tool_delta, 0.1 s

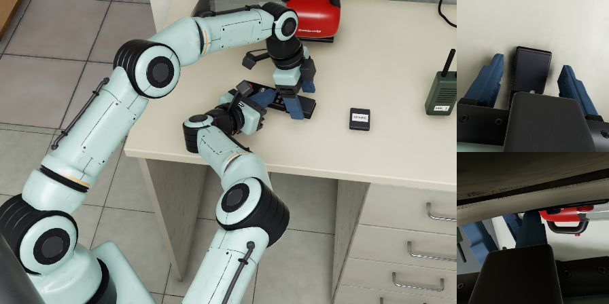R 44 976 821, 63 34 70, -74 0 67, 0. L 120 983 812, 27 95 -12, -38 0 -92, 72. Camera 1013, -4 82 57, 100 5 0

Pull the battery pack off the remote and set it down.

R508500502500501500500 L499500504500500500500
